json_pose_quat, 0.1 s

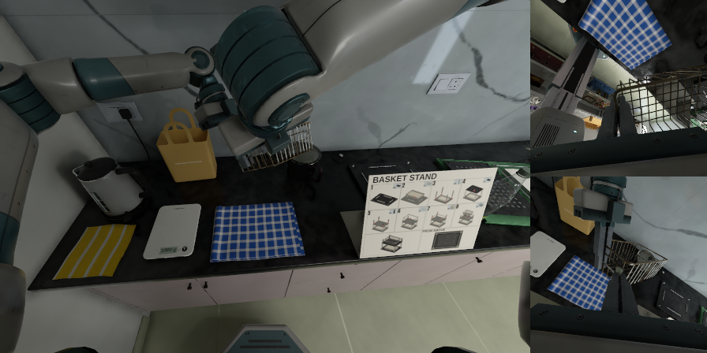R 481 -1 1274, 64 0 -77, 38 -87 31, 3. L 525 49 1184, -50 -44 -75, 80 -56 -21, 5. Base. Head 0 46. Camera 138 0 1531, 69 0 -72, 0 -100 0
{"right": {"position": [0.481, -0.001, 1.274], "rotation": [0.084, 0.910, 0.238, 0.328], "gripper": 0.003}, "left": {"position": [0.525, 0.049, 1.184], "rotation": [0.070, 0.812, 0.465, -0.347], "gripper": 0.005}, "base": [0.000, 0.000, 0.000], "head": [-0.001, 0.801]}

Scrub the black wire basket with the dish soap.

{"right": {"position": [0.472, -0.003, 1.287], "rotation": [0.066, 0.914, 0.243, 0.319], "gripper": 0.000}, "left": {"position": [0.526, 0.052, 1.180], "rotation": [0.076, 0.820, 0.451, -0.345], "gripper": 0.000}, "head": [-0.003, 0.801]}
